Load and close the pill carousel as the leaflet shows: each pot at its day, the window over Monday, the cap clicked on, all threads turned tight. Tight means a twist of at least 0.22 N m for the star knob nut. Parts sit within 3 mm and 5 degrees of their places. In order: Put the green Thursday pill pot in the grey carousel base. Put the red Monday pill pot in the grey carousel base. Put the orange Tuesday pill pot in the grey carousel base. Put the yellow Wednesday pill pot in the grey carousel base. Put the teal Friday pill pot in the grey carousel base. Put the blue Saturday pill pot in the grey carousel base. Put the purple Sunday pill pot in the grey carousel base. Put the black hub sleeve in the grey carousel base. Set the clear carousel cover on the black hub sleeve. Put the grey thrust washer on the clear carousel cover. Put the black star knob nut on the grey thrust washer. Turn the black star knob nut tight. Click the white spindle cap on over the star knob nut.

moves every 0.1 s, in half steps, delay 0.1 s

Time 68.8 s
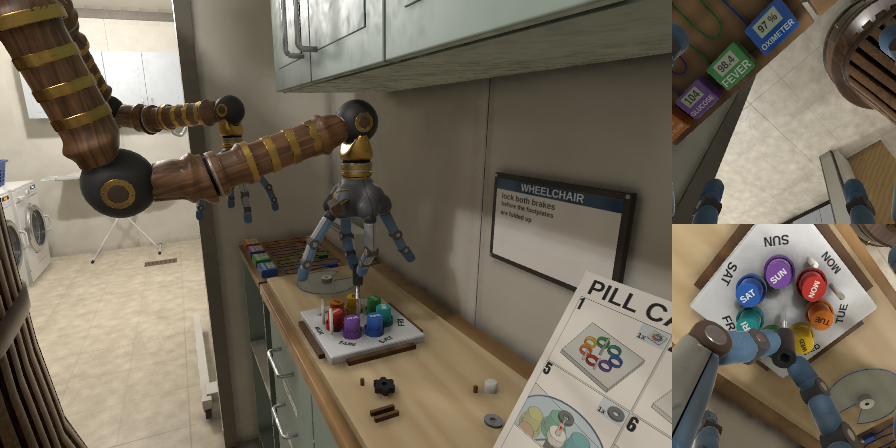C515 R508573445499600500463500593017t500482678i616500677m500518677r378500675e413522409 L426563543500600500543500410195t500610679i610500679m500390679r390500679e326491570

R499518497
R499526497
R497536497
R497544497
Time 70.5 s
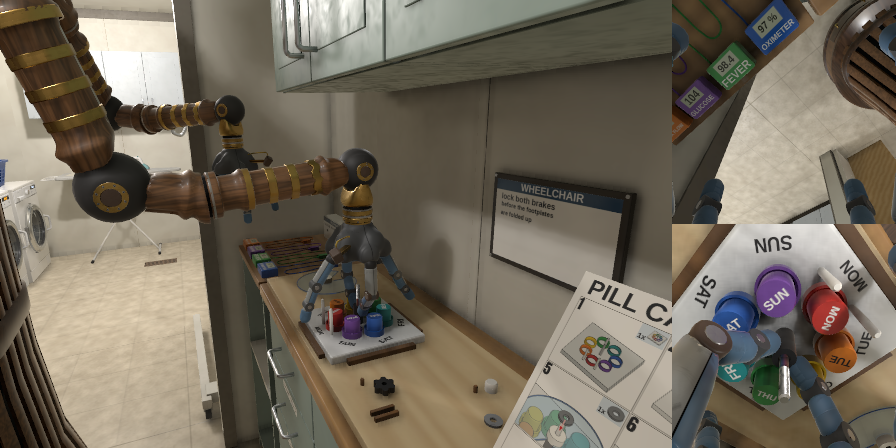C515 R508594445500600500463500593017t500482677i616500677m500518677r375500674e412523406 L426563543500600500543500410195t500610679i610500679m500390679r390500679e326491570

R499496497t500499500
R499482497t500499500m500501500r502500501e498498510
R500464500500502500500e500496515
R512452518500508500500t500496500i507500497m500504500r494500497e515486534
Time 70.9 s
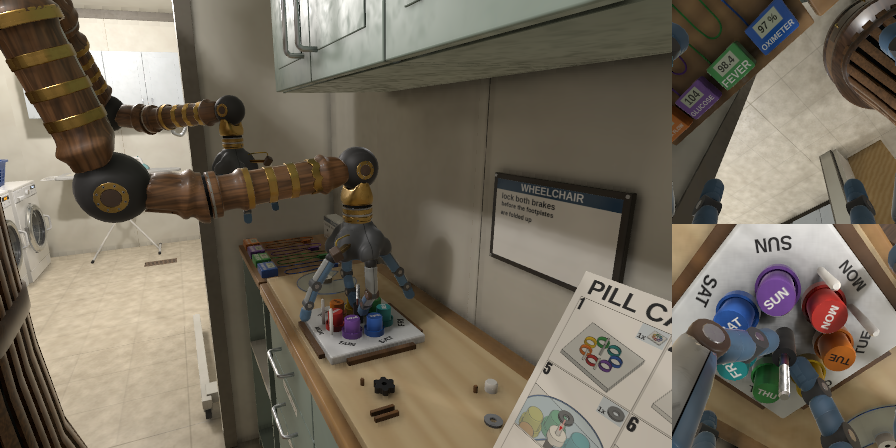C515 R508592445500600500463500593020t500480678i616500677m500520677r378500675e411523406 L426563543500600500543500410195t500610679i610500679m500390679r390500679e326491570

R528454539500516500500t500490501i516500491m500509501r487500492e529476557
R540476563500534500500t500489500i522500487r487500491e540466578
R545500578500550500500t500493500i519500487m500507501e547456587
R541510587500558500500t500499500i514500490r491500493e546450585
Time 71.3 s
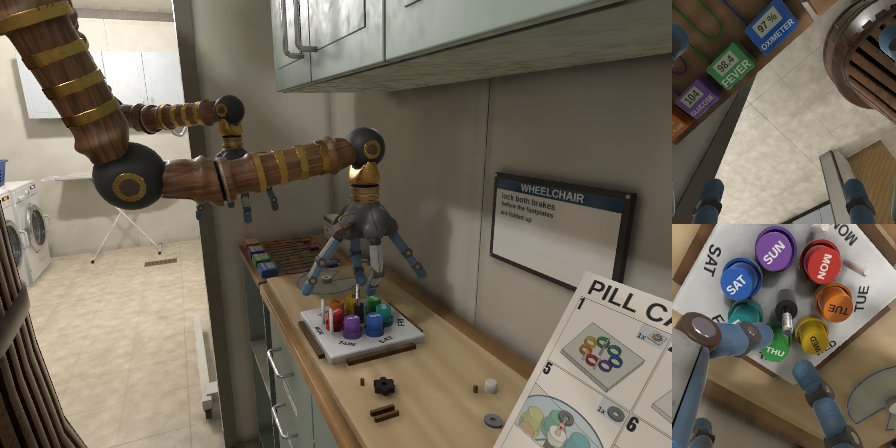C515 R515585455500600500482500598038t500469678i635500667m500527678r366500668e419516421 L426563543500600500543500410195t500610679i610500679m500390679r390500679e326491570

R533512590499558497500m500502501r490500491e542450579
R517514593499558497500r491500493e534452572
R502516593501560498500i505500496e526454564
R483516592501558498500i505500496e515458555
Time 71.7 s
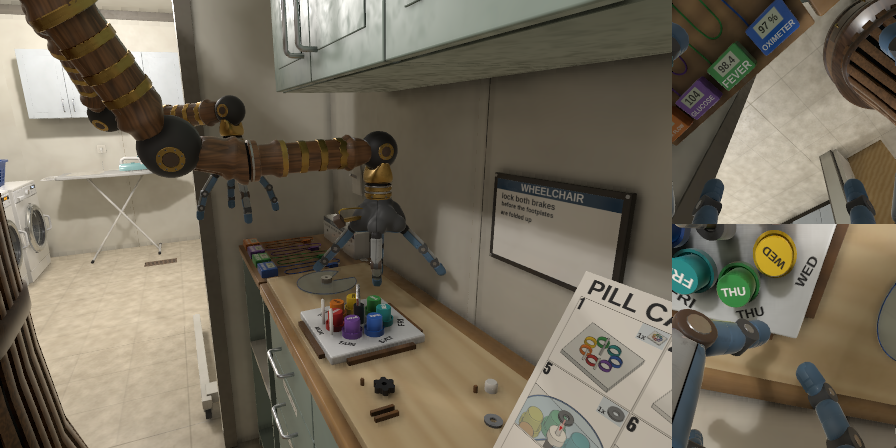C515 R521589476499600500527501596041t500470678i642500661m500530679r356500659e427506437 L427563543500600500543500410195t500610679i610500679m500390679r390500679e326491570

R467518588501558498500e501466546
R451518582501558498500e485476539
R437516572501558498500e472486532
R426514563501558498500i502500498e460492525
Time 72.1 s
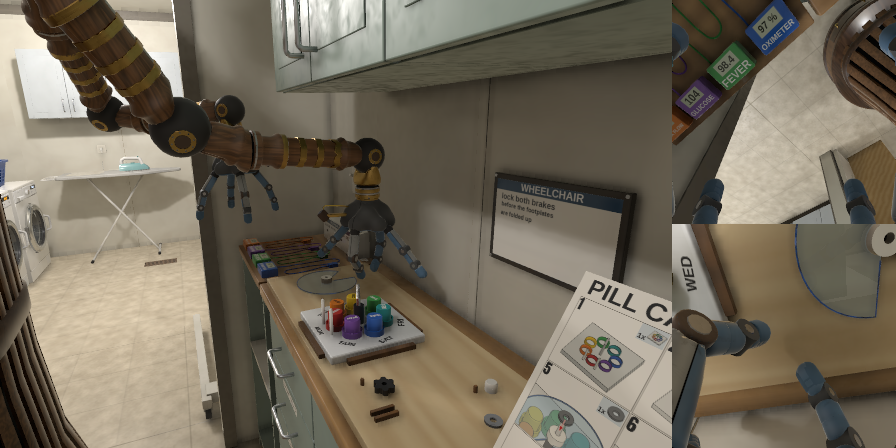C515 R513593495500600500567501575041t500470678i644500659m500530679r354500658e423501446 L426563543500600500543500410195t500610679i610500679m500390679r390500679e326491570

R419514552501556498500
R419512541500552500500
R427510533500548500500
R444506523502536501500
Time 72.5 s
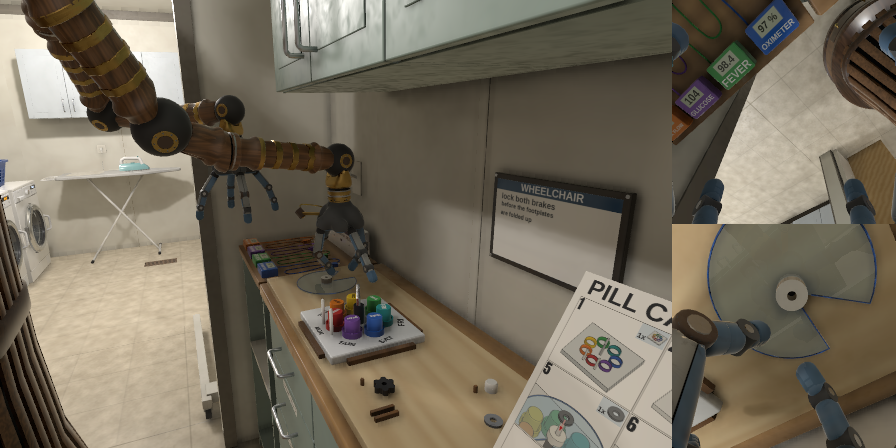C515 R496596507500600499591500541041t500470678i644500659m500530679r354500658e412502448 L426563543500600500543500410195t500610679i610500679m500390679r390500679e326491570

R463504513502522501500i503500497
R483502504500510500500
hold
R499498497
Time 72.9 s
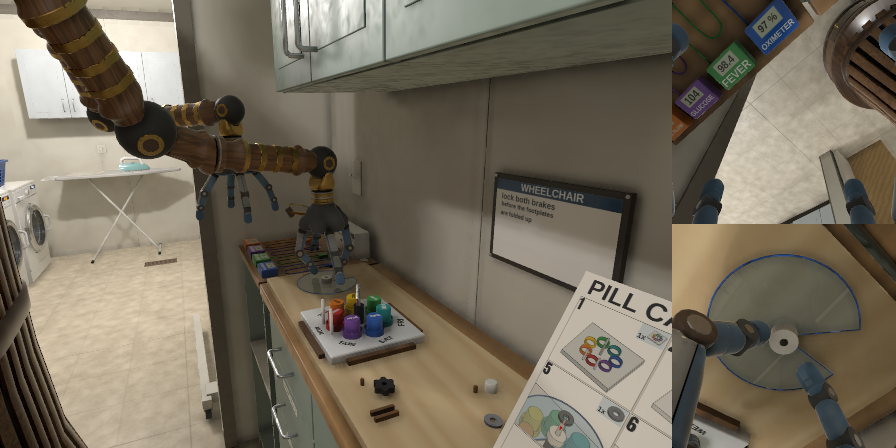C515 R490598510501600499596499526041t500470678i644500660m500530679r354500658e408502448 L426563543500600500543500410195t500610679i610500679m500390679r390500679e326491570

hold
hold
hold
R497496497
hold
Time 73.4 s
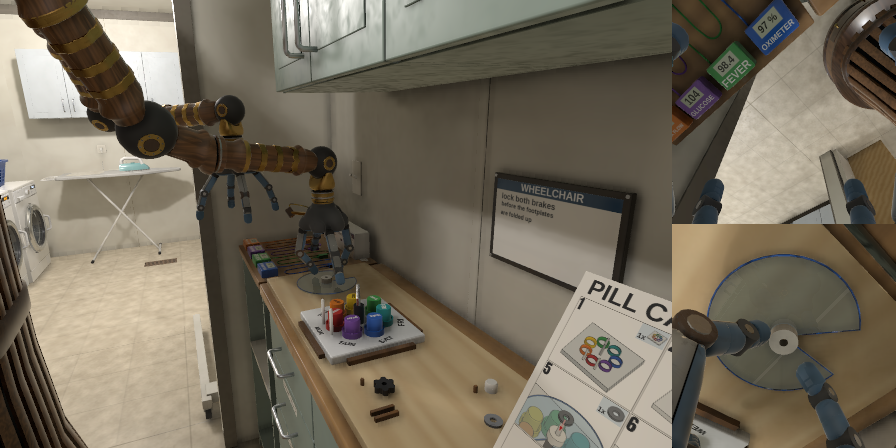C515 R490597510501600499596500527041t500470678i644500660m500530679r354500658e408503448 L426563543500600500543500410195t500610679i610500679m500390679r390500679e326491570

hold
hold
R500500496502516501500
R500506494502528501500
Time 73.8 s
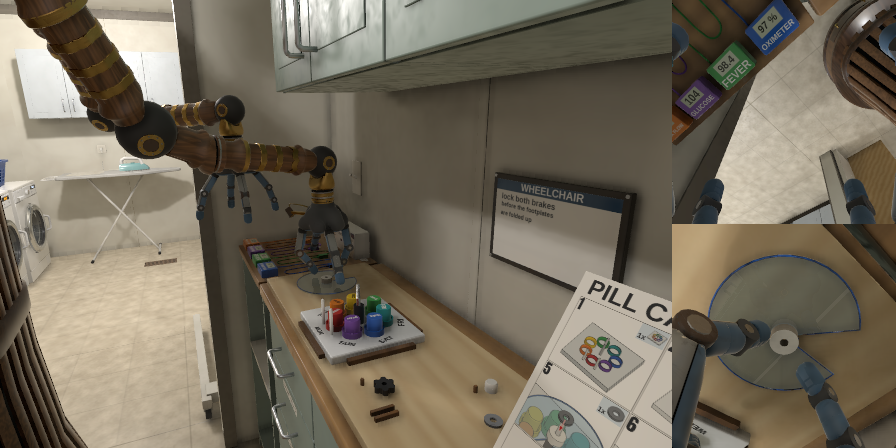C515 R490597510500600500598500522041t500470678i644500660m500530679r354500658e408503448 L426563543500600500543500410195t500610679i610500679m500390679r390500679e326491570

R500516494502520501500
R500526496
R499524497500502500500
R499516497
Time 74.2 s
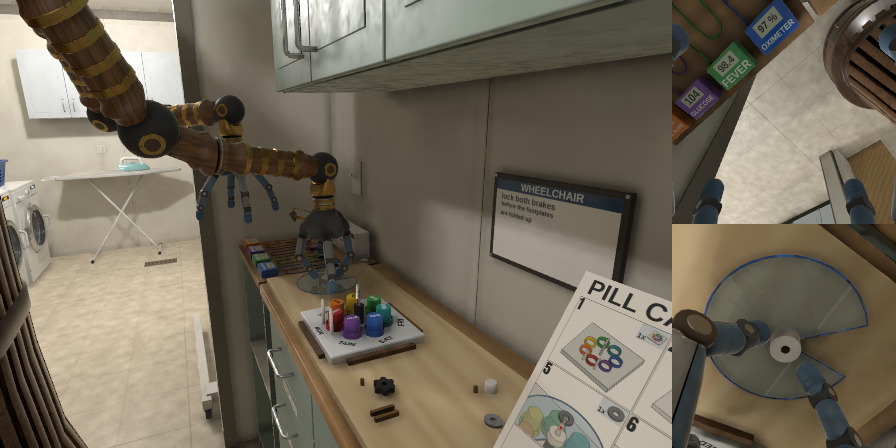C515 R490603510500600500599500513041t500470678i644500660m500530679r354500658e410502449 L426563543500600500543500410195t500610679i610500679m500390679r390500679e326491570

R499506497
hold
hold
Rt500505500i502500498m500494500
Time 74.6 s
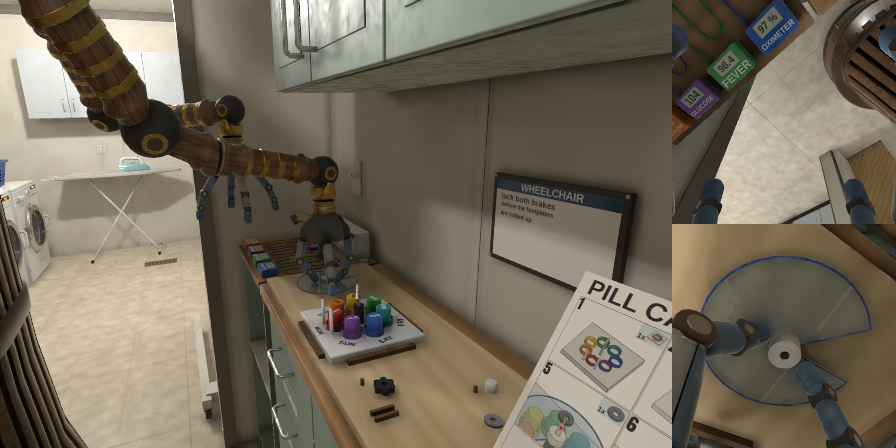C515 R490604510500600500599500513040t500470678i644500660m500530679r354500658e410502448 L426563543500600500543500410195t500610679i610500679m500390679r390500679e326491570

Rt500510501m500489500
Rm500492500
Rt500503498i502500498m500494497r501500501
Rt500506495i499500501m500488493r505500504
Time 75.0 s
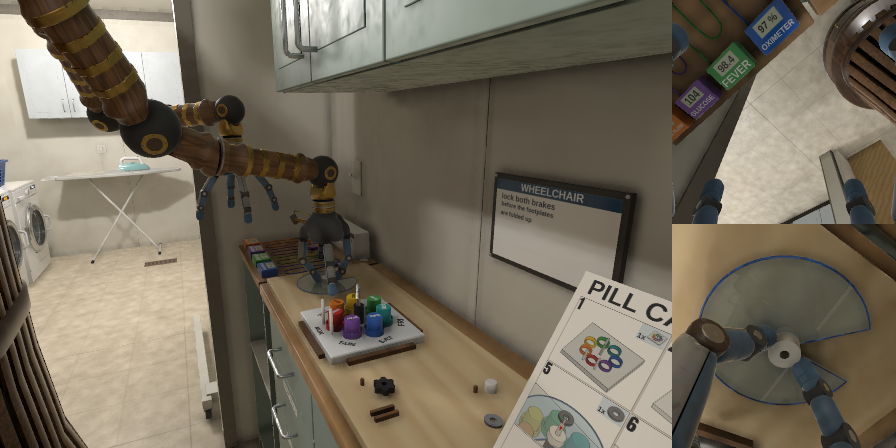C515 R490603510500600500599500513027t500477680i642500661m500523680r354500658e410502448 L426563543500600500543500410195t500610679i610500679m500390679r390500679e326491570

Rt500511493i495500504m500482490r507500506
R499492497500492500500i493500506r508500506
R497480497500482500500i492500506m500485492r508500506
R497462497500468500500i492500506r508500506e492498503
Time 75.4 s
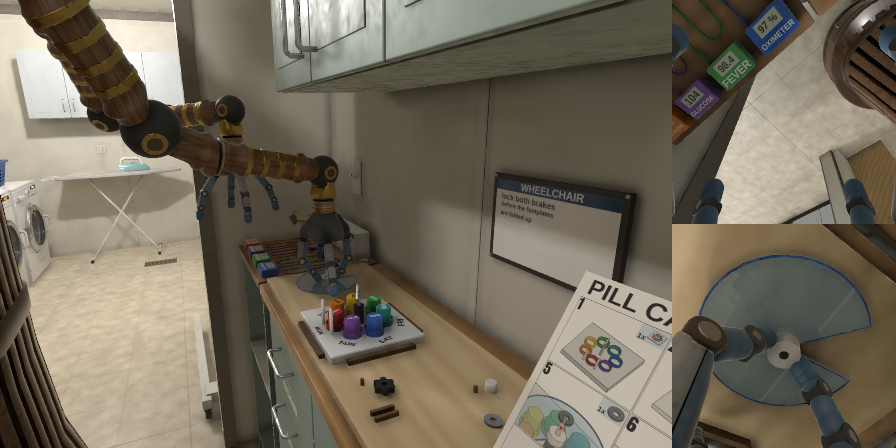C515 R490602510500600500598500519024t500478678i636500666m501521678r363500665e410503448 L426563543500600500543500410195t500610679i610500679m500390679r390500679e326491570

R497446497500452500500i493500505m499485492r508500505e490500503
R498436493500444500500r508500505e493504497
R498434484500440500500i498500501r508500505e493508491
R500438472499438502500r508500505
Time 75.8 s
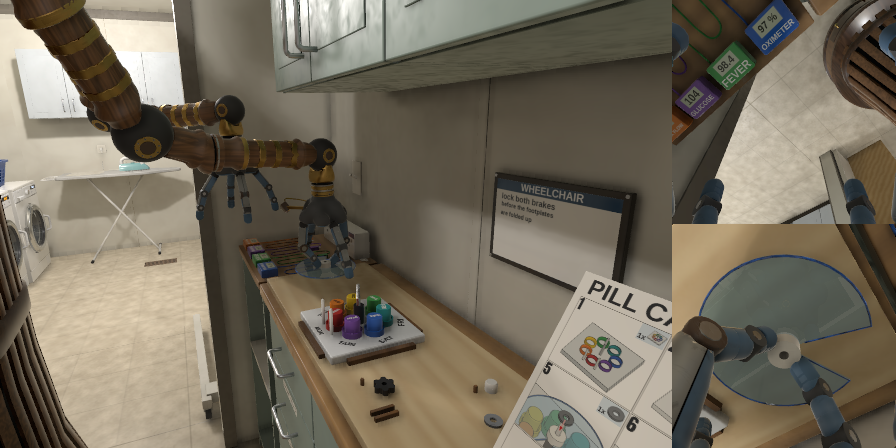C515 R490589508500600500582499557024t500478678i629500671m501521678r373500671e406505446 L426563543500600500543500410195t500610679i610500679m500390679r390500679e326491570

R500444461499436502500i499500501r509500505
R500458446499436502500i496500502r506500503
R502470436500438500500
R504480431500438500500i498500501r503500501
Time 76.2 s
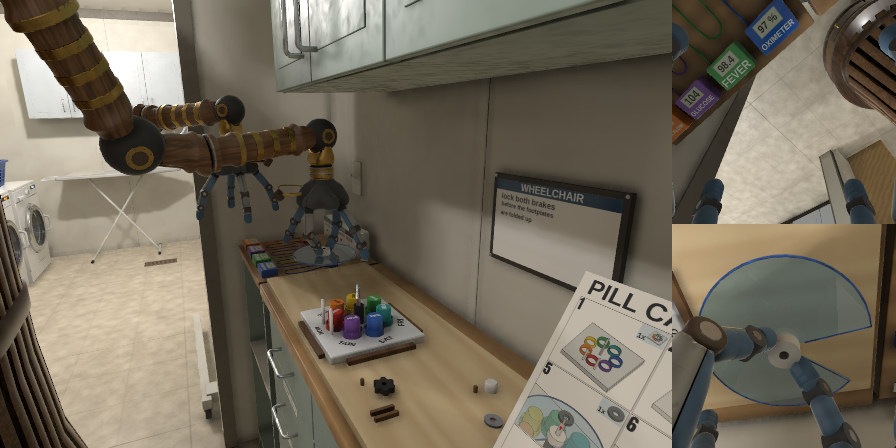C515 R490579498500600501546499589024t500478678i625500673m500521678r381500676e404511437 L426563543500600500543500410195t500610679i610500679m500390679r390500679e326491570

R506488429497438501500i497500502r503500501
R509492428497438501500i496500502r503500501e509520461
R512492427499438502500i497500501e507520460
R513492430499438502500
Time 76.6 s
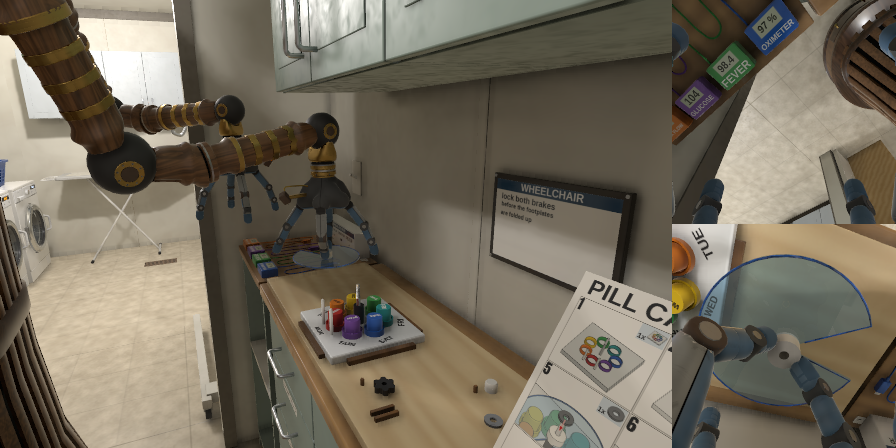C515 R492577483500600500499500600024t500478678i621500675m500521678r384500677e405517425 L426563543500600500543500410195t500610679i610500679m500390679r390500679e326491570

R516492431500438500500i498500501
R516492431500436500500i496500502
R519492430500438500500
R523490432500438500500
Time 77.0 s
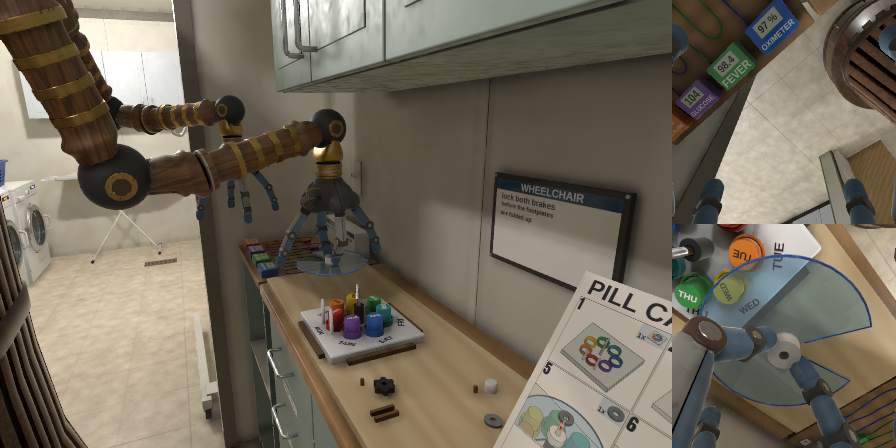C515 R496575469500600500453500588024t500478678i619500676m500521678r384500677e408521414 L426563543500600500543500410195t500610679i610500679m500390679r390500679e326491570

R526490435500438500500
R525492437499438502500i498500501
R528494436498438499500e511500487
R529496438498440499500
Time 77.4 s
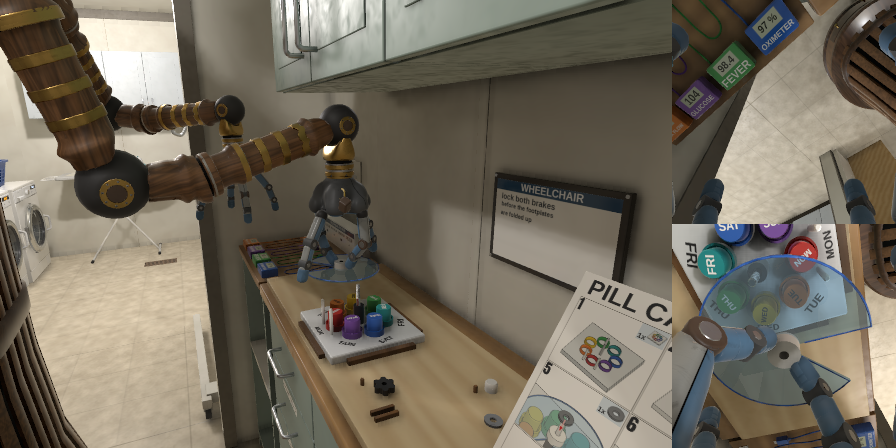C515 R502574455500600500417500556024t500478678i617500677m500521678r384500677e410522409 L426563543500600500543500410195t500610679i610500679m500390679r390500679e326491570

R529500443500444500500
R525506452500456500500
R518512466500474500500
R510512480501488498500
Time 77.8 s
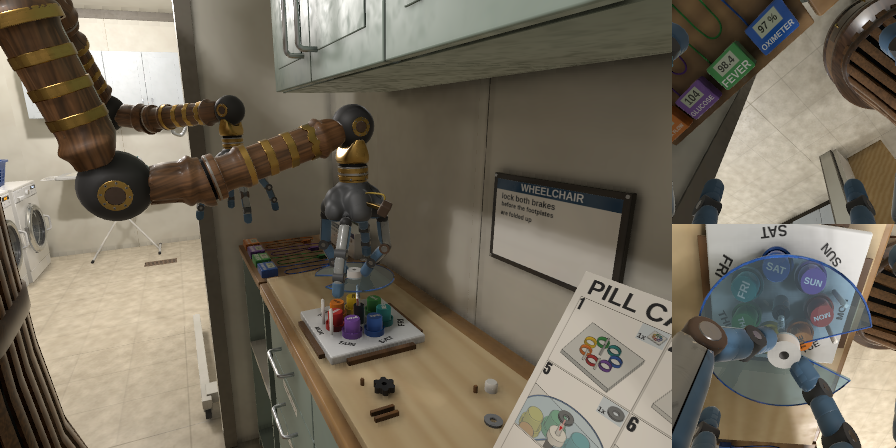C515 R507575445499600500403499526024t500478678i616500677m500521678r384500677e413523406 L426563543500600500543500410195t500610679i610500679m500390679r390500679e326491570

R501506492
hold
hold
hold
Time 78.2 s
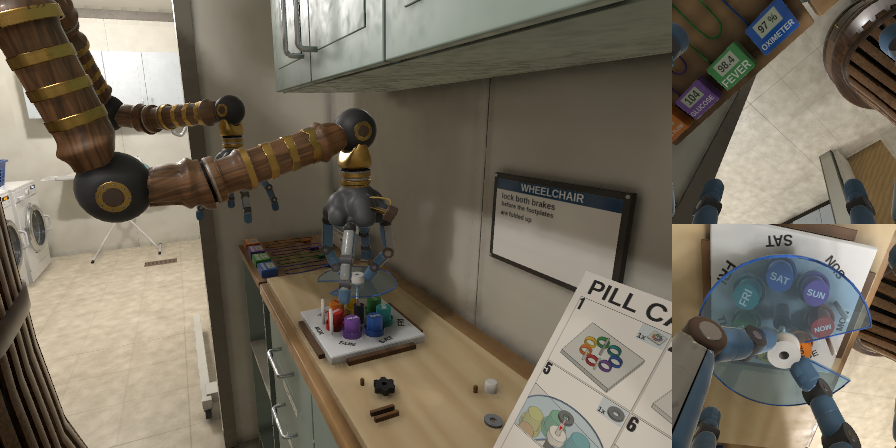C515 R508576444500600500403500524024t500478678i616500677m500521678r384500677e412523405 L426563543500600500543500410195t500610679i610500679m500390679r390500679e326491570

R501500498501506498500
R503502499501512498500
R501504498
R499506497
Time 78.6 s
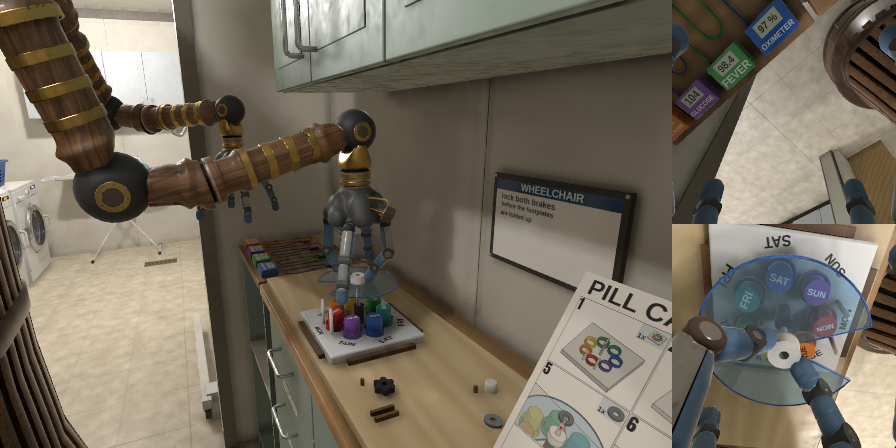C515 R508577445501600500404501529024t500478678i616500677m500521678r384500677e412523405 L426563543500600500543500410195t500610679i610500679m500390679r390500679e326491570

R499508497
R499512497
R499520497
R499530497
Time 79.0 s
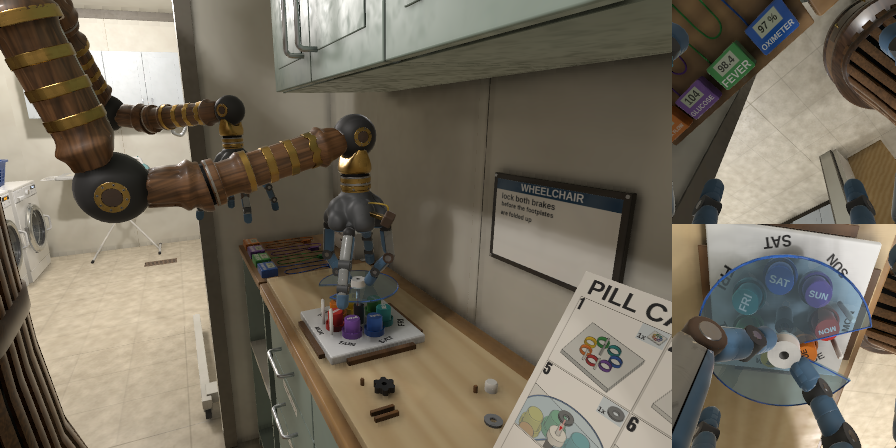C515 R508580445501600500404501529024t500478678i616500677m500521678r384500677e412523404 L426563543500600500543500410195t500610679i610500679m500390679r390500679e326491570

R499536497m498486493
R497538497
R500530496
R499518497
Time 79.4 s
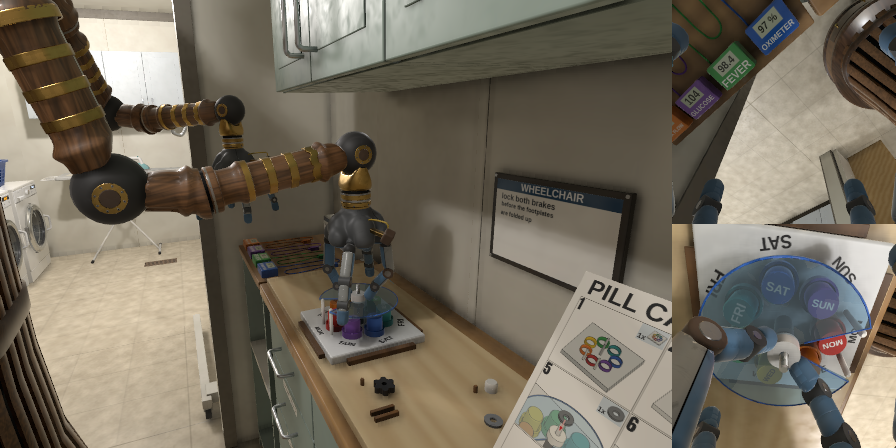C515 R508588445501600500404501529024t500478678i616500677m500521678r384500677e412523403 L426563543500600500543500410195t500610679i610500679m500390679r390500679e326491570

R499508497
hold
hold
R499498497t500505497m500492496
Rt500501500m500499500
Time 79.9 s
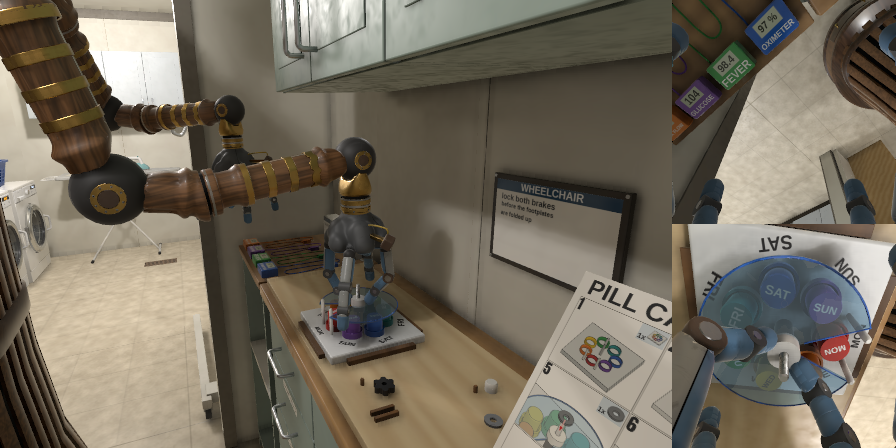C515 R508589445501600500404501529025t500477678i616500677m500522678r384500677e412523403 L426563543500600500543500410195t500610679i610500679m500390679r390500679e326491570

Rt500499500m500501500
R500494496t500499500m500502500
R498480493t500498499m500502499
R500464485500502500500t500501499m500499499
R505460459500510500500t500499500i504500498m500501500r496500498
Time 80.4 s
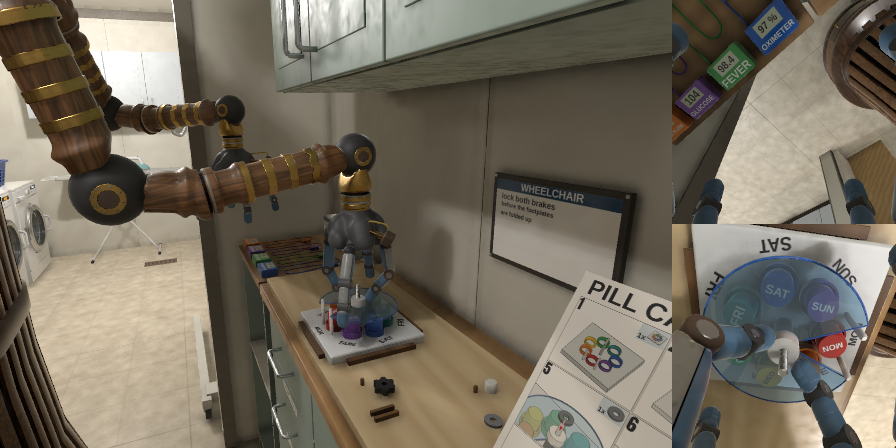C515 R508585443501600500404501530029t500475678i616500677m500524678r384500677e412524403 L426563543500600500543500410195t500610679i610500679m500390679r390500679e326491570

R510468431502520501500i516500491m500502501r484500492
R516488412502536501500t500498501i517500490m500503501r483500491e500504489
R521508403500552500500i516500490r483500490
R528518406500560500500i515500489r486500490
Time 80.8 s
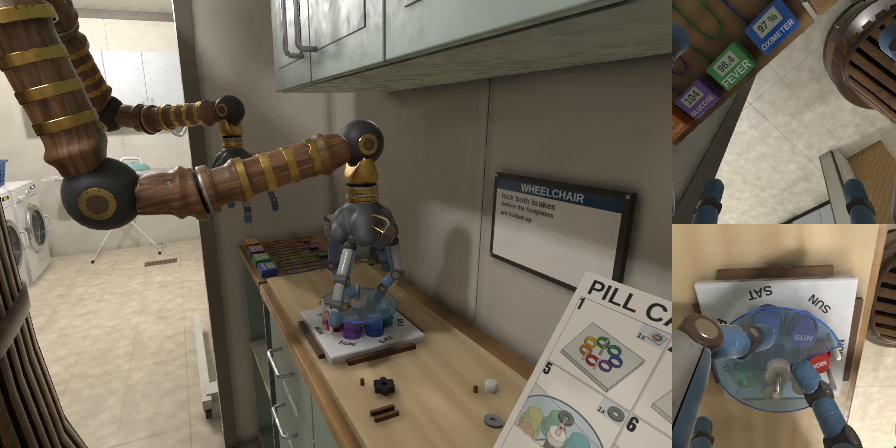C515 R512582426501600501416501554032t500474678i633500668m500526679r367500668e411525399 L426563543500600500543500410195t500610679i610500679m500390679r390500679e326491570

R534522408499560502500t500499500i512500490r488500490
R537522411500560500500i509500493r492500493
R543522414498560499500r495500495
R548522416498560499500
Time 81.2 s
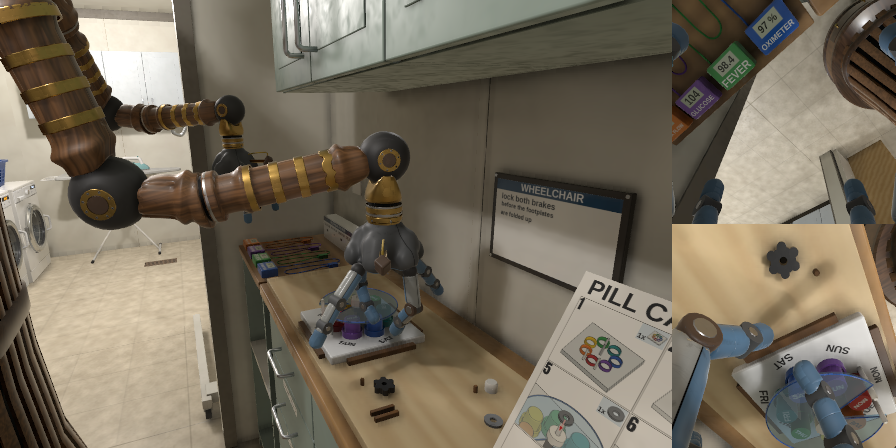C515 R520587407500600500449500586033t500473678i646500658m500526679r356500659e416524400 L426563543500600500543500410195t500610679i610500679m500390679r390500679e326491570

R553522420498560499500e555478535
R559520422498560499500e567472537
R565520429499558497500r499500500e577466533
R568520430499558497500
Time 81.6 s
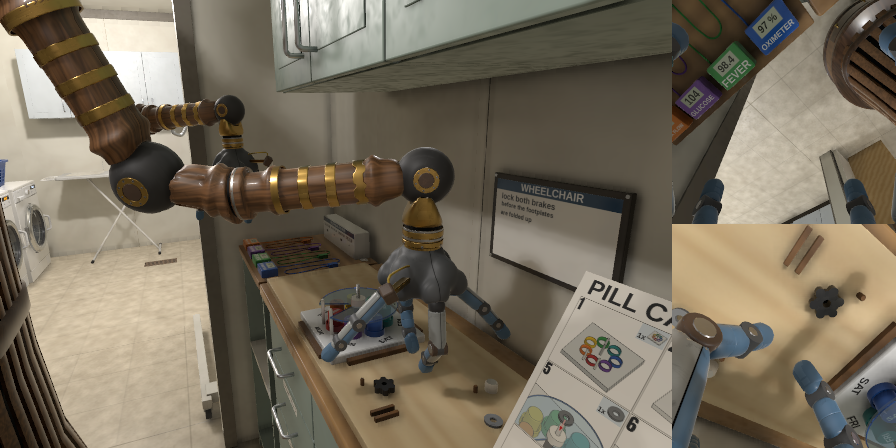C515 R533592390500600501493499600033t500473678i646500658m500526679r354500657e431518407 L426563543500600500543500410195t500610679i610500679m500390679r390500679e326491570

R571520435497560497500
R570518442496556499500
R567514451496550499500
R551508464497538497500
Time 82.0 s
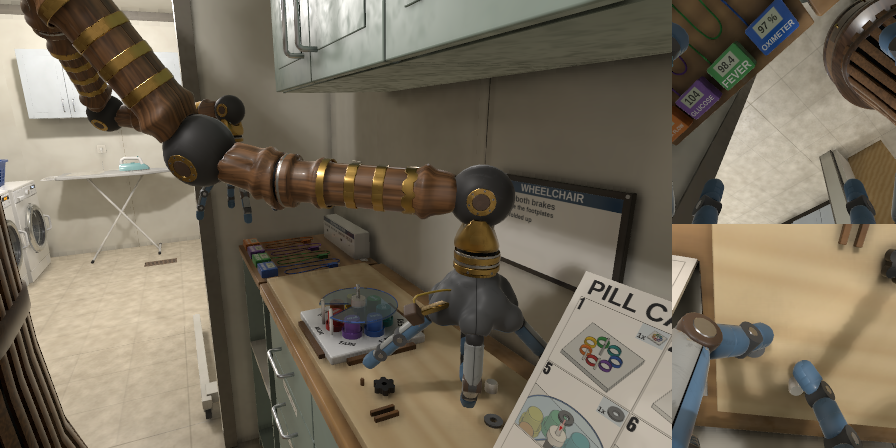C515 R549597378499600500535500594033t500473678i646500658m500526679r354500658e451507407 L427563543500600500543500410195t500610679i610500679m500390679r390500679e325491570

R532504478499524497500
R515500489499512497500
hold
R498498499
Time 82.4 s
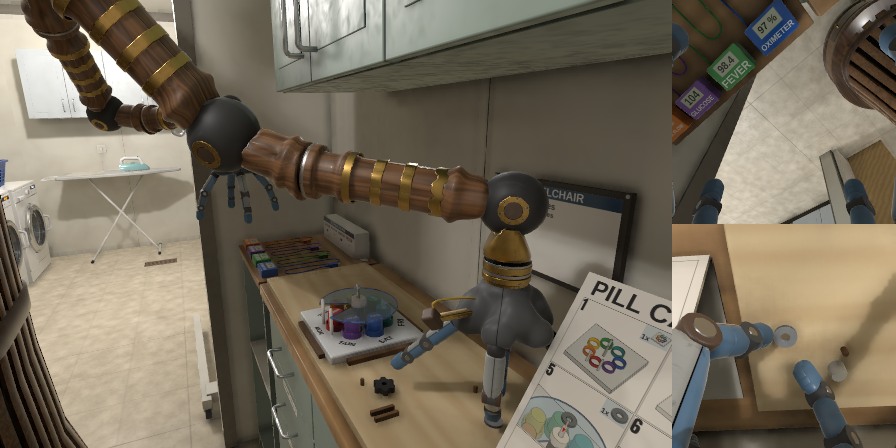C515 R553598374500600500546500589033t500473678i646500658m500526679r354500658e456504405 L426563543500600500543500410195t500610679i610500679m500390679r390500679e325491570

hold
hold
hold
R498500499
R498500499
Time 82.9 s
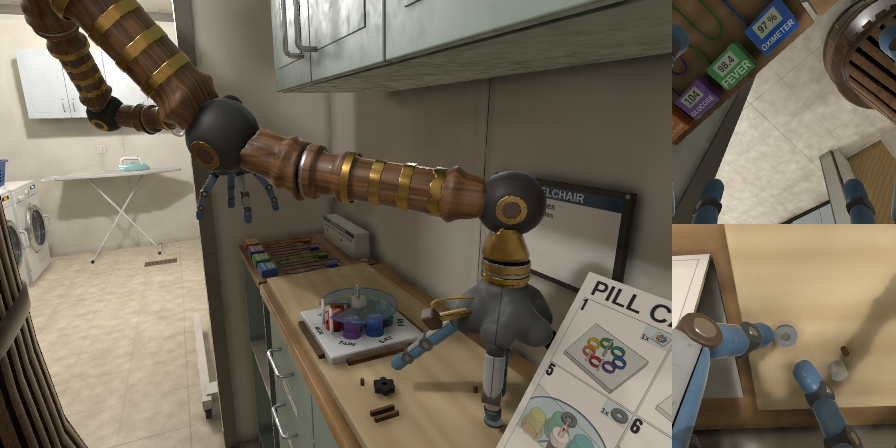C515 R553598375500600499546500589033t500473678i646500658m500526679r354500658e456505405 L427563543500600500543500410195t500610679i610500679m500390679r390500679e326491570

R498500499
hold
hold
R498514499
R497530501
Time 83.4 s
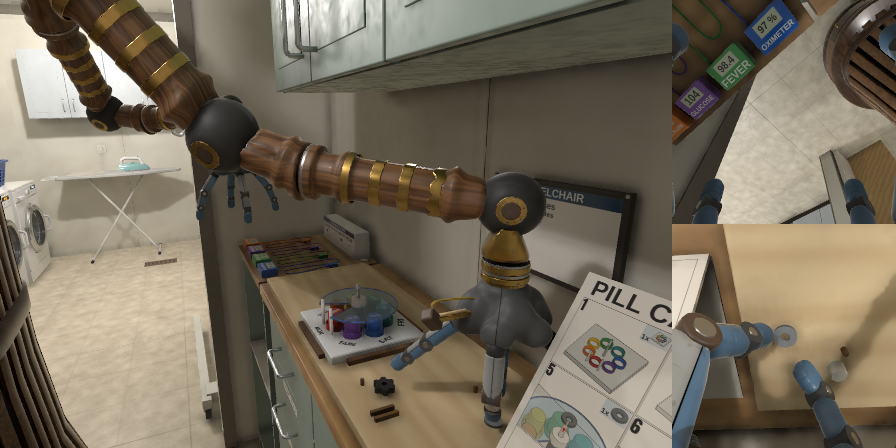C515 R553599375500600499546500589033t500473678i646500658m500526679r354500658e456504405 L426563543500600500543500410195t500610679i610500679m500390679r390500679e326491570

R496530499
R496518499
R498508499e511492500
hold
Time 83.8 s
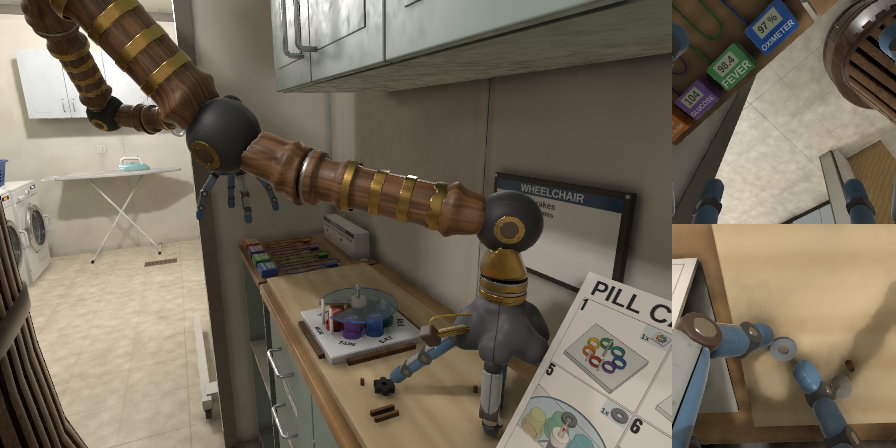C515 R553604375500600499546501589033t500473678i646500658m500526679r354500658e457504404 L427563543500600500543500410195t500610679i610500679m500390679r390500679e326491570

hold
R498500499502500501500
hold
hold
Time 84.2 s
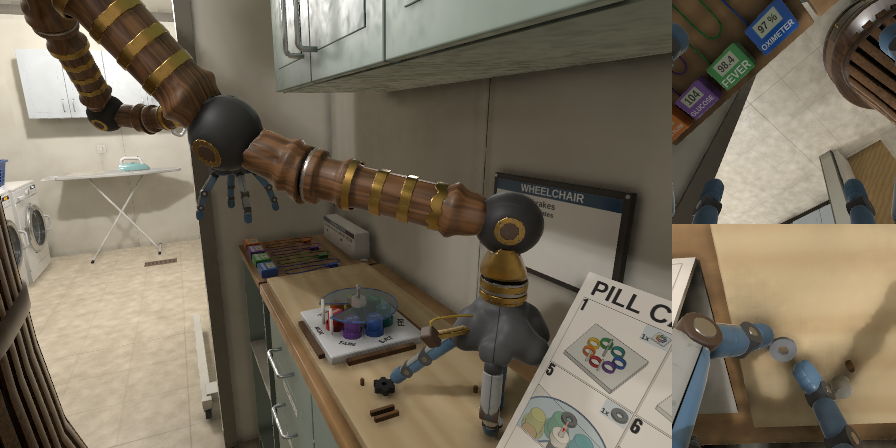C515 R553604375500600500546500589033t500473678i646500658m500526679r354500658e457504404 L426563543500600500543500410195t500610679i610500679m500390679r390500679e326491570

Rt500502500m500498500
Rt500508500m500492500
Rt500511500m500489500
Rt500506500m500494500
R497500497t500503499i499500501m500493497r501500501
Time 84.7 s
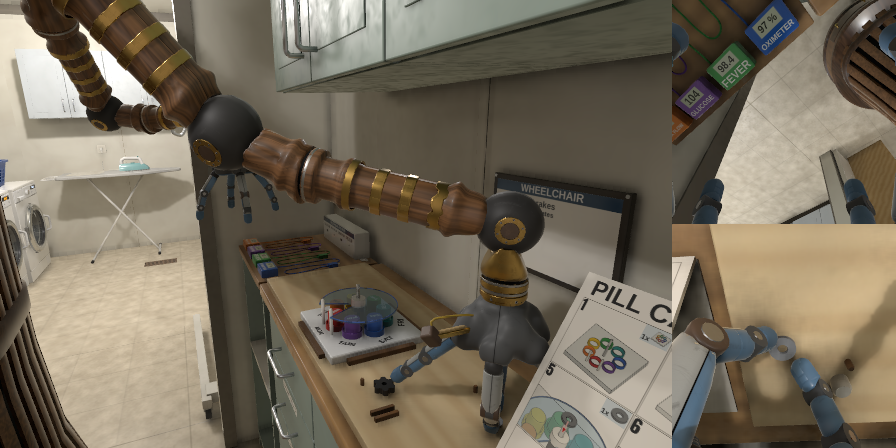C515 R553604375500600500546500589018t500482679i646500658m500520679r354500658e457504404 L426563543500600500543500410195t500610679i610500679m500390679r390500679e326491570

Rt500505497i495500504m500491495r505500504
R497498497t500505498i492500506r508500507
R496490499t500504498i492500506m500494497r508500507
R496482500t500503499i492500506m500495498r508500506
